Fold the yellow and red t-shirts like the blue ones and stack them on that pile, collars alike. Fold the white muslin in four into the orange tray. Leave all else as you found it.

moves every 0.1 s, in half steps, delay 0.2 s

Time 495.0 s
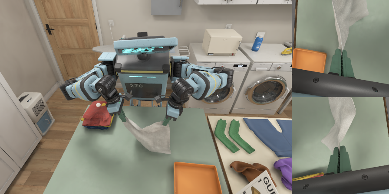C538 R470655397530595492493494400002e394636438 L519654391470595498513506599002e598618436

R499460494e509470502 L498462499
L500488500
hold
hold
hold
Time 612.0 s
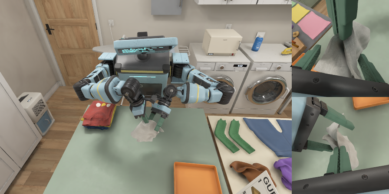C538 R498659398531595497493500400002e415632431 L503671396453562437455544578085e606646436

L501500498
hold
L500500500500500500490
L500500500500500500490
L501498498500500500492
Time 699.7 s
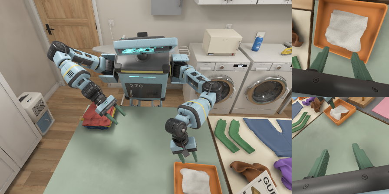C538 R464661403570560462443515419053e375596472 L549690360536591481408538510050e583635425

R445518503512494530505e498500503 L524496524501500518503
R448516502512494530500e503498500 L523496523501502518500
R449516504512494530505e505498496 L523496523499502517504
R449516504512494530500e502502494 L524496521499500517500
R450514502511494529504e502504491 L521496519501500516504
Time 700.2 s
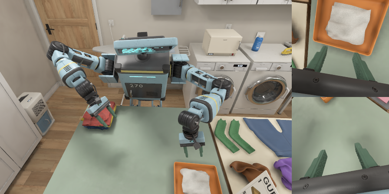C538 R450666404553580473445508417068e373597474 L556688367520596480403522511061e598635432

R453516502512494527500e501506488 L518498516501500516500
R455516503512494527504e503510487 L515500517501500516503
R458514503510496526500e501510488 L513498513500500513500
R459514504509496525504e500512487 L511500511501502511504
R460512502508496522500e500512487 L509498507499502512500
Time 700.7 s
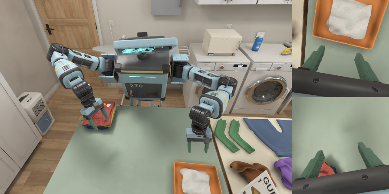C538 R437670404531594484448503415076e374599472 L561687371506598480401508511068e609636439

R463512502510496520500e498516486 L506500505500500510500
R474510500506496515500e499512489 L503500502499500507500
R488504499502498507500 L500500500500500503500
hold
hold
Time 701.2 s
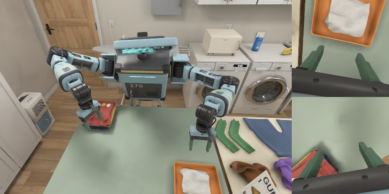C538 R428673405515598491451500413080e373602468 L562687373497598479401500512072e614638443

L500500497500500500508
L498504486503500500500
L493510469508500499517
R500500500 L488520450512502497500
L483526434515502497503
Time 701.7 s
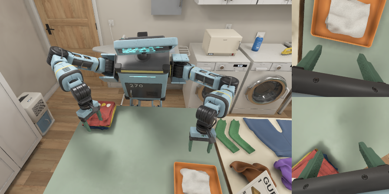C538 R428673405515598491451500413080e374602468 L562687371497598481401500512087e613638442

L483536431515502497500
L483542434514500498500
L487548445512500497500
L491550460510500497500
L496552476
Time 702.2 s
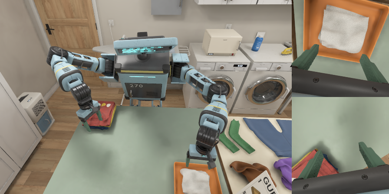C538 R428673405515598491451500413080e374602468 L558696354499600495401499513093e594641429

L499548489
L501540496
L500534497e494510498
L501528498
L500522500500502500500
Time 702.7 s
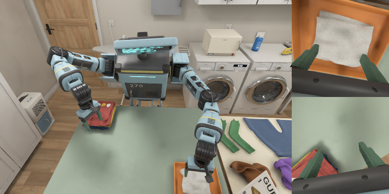C538 R428673405515598491451500413080e374602468 L557709350499600498401500513093e582648424

L500522500
L500520500
L500516500
L500514500
L500512500
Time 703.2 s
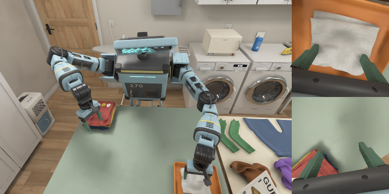C538 R428673405515598491451500413080e374602468 L557715350499600498401500514093e580651424

L500510500
hold
hold
hold
L500502500500500500504
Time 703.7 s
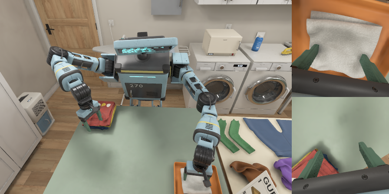C538 R428673405515598491451500413080e374602468 L557717350499600498401500514093e580652424

L500504500500500500509
L500504500
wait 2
L500490500
L500478500
L500464500
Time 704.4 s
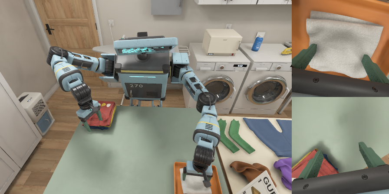C538 R428673405515598491451500413080e374602468 L557718350499600498401500514102e580652424

L500456503
L502444507497498500500
L505436514494498501500
L508430526492500501500e561458522
L511432541490500503504
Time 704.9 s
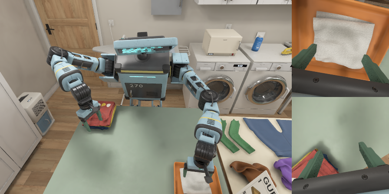C538 R428673405515598491451500413080e374602468 L557708350500600498401500513102e583648424

L514438557490498503500
L517444566488498503503
L516456571488500503500
L516464568489500501500
L514476557492500501500
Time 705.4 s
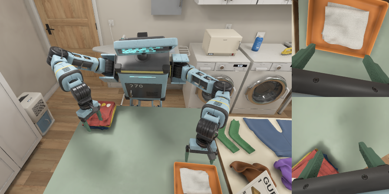C538 R428673405515598491451500413080e374602468 L560690362499599487401500512108e603639434

L511484541493500502500e537492534
L506492522e521490522
Le507494508
hold
hold
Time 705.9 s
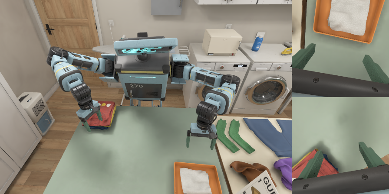C538 R428673405515598491451500413080e374602468 L563684375497598479401500512108e616636445

L500500500
hold
hold
hold
hold
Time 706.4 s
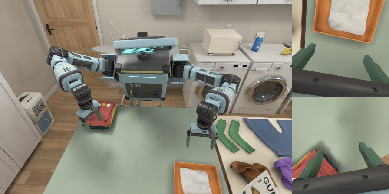C538 R428673405515598491451500413080e374602468 L563684375497598480401500512108e616636445

hold
hold
hold
hold
hold
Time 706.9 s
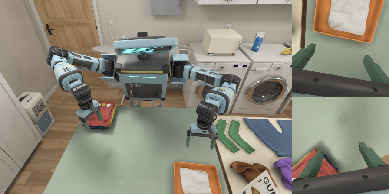C538 R428673405515598491451500413080e374602468 L563684375497598480401500512108e616636445

done
